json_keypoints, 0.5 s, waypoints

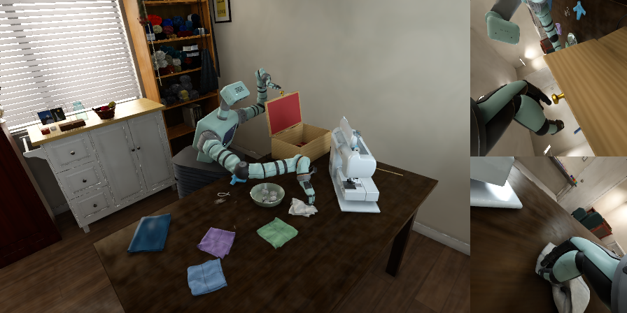R 727 -316 15, -1 0 -100, 52 -85 0, 4, tips 13 31 104, 17 47 105, 4 48 105. L 404 336 413, 93 -8 -37, 4 99 -11, 22, tips 13 -15 104, 13 -63 105, 5 -37 62. Base. Camera 852 -1369 845, -38 80 -47, 92 39 -8
{"right": {"points": [727.8, -315.6, 134.6, 720.8, -305.4, 14.7, 733.3, -325.9, 14.6], "thumb": [12.6, 30.8, 104.3], "index": [17.4, 47.3, 105.3], "middle": [3.5, 47.6, 105.2]}, "left": {"points": [292.8, 345.5, 456.7, 405.0, 356.9, 410.5, 403.2, 314.9, 415.3], "thumb": [12.8, -15.1, 104.1], "index": [12.7, -63.3, 105.1], "middle": [5.4, -36.6, 62.4]}, "base": [0.0, 0.0, 0.000]}

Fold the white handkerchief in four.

{"right": {"points": [741.4, -292.5, 133.0, 734.4, -281.9, 13.0, 747.1, -302.6, 12.9], "thumb": [12.7, 31.2, 104.0], "index": [18.2, 47.1, 105.2], "middle": [3.5, 47.9, 105.5]}, "left": {"points": [293.0, 345.3, 456.8, 405.2, 356.5, 410.6, 403.4, 314.8, 415.3], "thumb": [12.9, -15.1, 103.9], "index": [12.6, -63.2, 105.0], "middle": [5.4, -36.6, 61.9]}, "base": [0.1, 0.1, 0.000]}
